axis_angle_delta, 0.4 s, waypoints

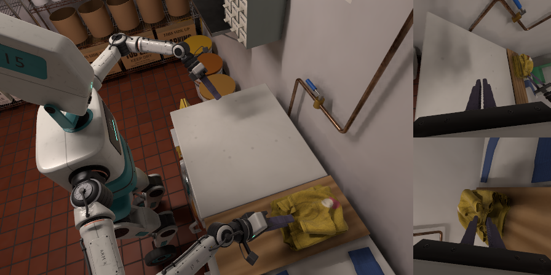R 579 -483 95, 86 -7 -50, -50 4 -87, 25. L 590 115 134, 33 -65 -68, -1 -73 69, 6. Base. Camera 333 -638 947, 13 57 -82, 92 -37 -11

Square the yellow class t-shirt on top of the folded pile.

right position: -2.5 0.2 1.2; rotation: -0.32 0.95 0.01 1.3; gripper: 3.1
left position: 0.0 0.0 0.0; gripper: 0.8
base: 0.0 0.0 0.0
